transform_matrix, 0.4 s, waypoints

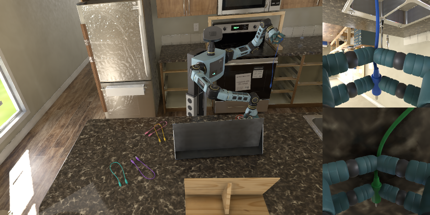R 553 -134 -3, 0 -3 -100, -99 -15 0, 0, tips 19 -4 108, 19 6 108, -19 10 107, -19 -10 107. L 477 364 485, 79 -20 -58, 25 97 0, 0, tips 19 4 107, 19 -6 110, -19 -10 107, -19 10 107. Base. Camera 1238 -1581 1146, -65 53 -54, 67 74 -8
right matrix: 0.147 -0.989 0.005 0.553 -0.989 -0.147 -0.030 -0.134 0.030 0.000 -1.000 -0.003; gripper: 0.000; thumb: 0.019 -0.004 0.108; index: 0.019 0.006 0.108; middle: -0.019 0.010 0.107; ring: -0.019 -0.010 0.107
left matrix: -0.559 0.252 0.790 0.477 0.148 0.968 -0.204 0.364 -0.816 0.002 -0.579 0.485; gripper: 0.000; thumb: 0.019 0.004 0.107; index: 0.019 -0.006 0.110; middle: -0.019 -0.010 0.107; ring: -0.019 0.010 0.107
base: 0.000 0.000 0.000

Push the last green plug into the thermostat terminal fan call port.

right matrix: -0.243 -0.970 0.005 0.578 -0.970 0.243 0.005 -0.196 -0.006 -0.004 -1.000 0.139; thumb: 0.019 0.008 0.097; index: 0.019 -0.013 0.090; middle: -0.019 -0.008 0.090; ring: -0.019 0.008 0.090
left matrix: -0.559 0.252 0.790 0.476 0.148 0.968 -0.204 0.363 -0.816 0.003 -0.579 0.485; thumb: 0.019 -0.007 0.097; index: 0.019 0.013 0.089; middle: -0.019 0.008 0.091; ring: -0.019 -0.008 0.091
